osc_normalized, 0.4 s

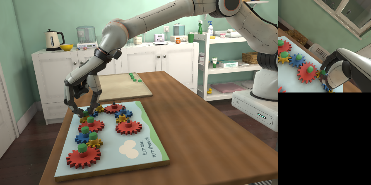R 875 70 61, 0 0 -100, 100 4 0, 14, tips 22 49 175, 34 84 177, 8 84 177, -14 61 79, -31 59 72. Base. Camera 797 786 348, -15 -94 -31, -98 18 -5

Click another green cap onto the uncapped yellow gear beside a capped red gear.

[0.002, -0.001, -0.034, 0.000, 0.000, 0.000, 1.00, 0.019, 0.139, -0.063, -0.008, -0.067, -0.026, -0.002, -0.061, -0.035, -0.005, 0.002, 0.000, -0.004, 0.004, 0.001, 0.000, 0.000, 0.000]
